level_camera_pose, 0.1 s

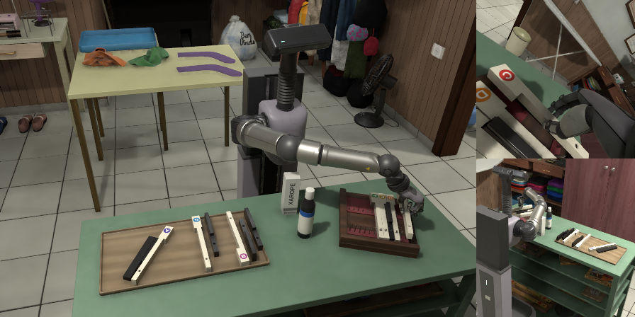R 555 867 1012, 1 100 3, 98 0 -22, 10, tips 12 28 105, 20 50 105, 5 50 105, -9 36 47. Base. Camera 945, 1 55 83, 100 -2 0
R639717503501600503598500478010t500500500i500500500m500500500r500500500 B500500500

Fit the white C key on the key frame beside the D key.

R639719503501600503598500478000t501515495i499493498m500491496
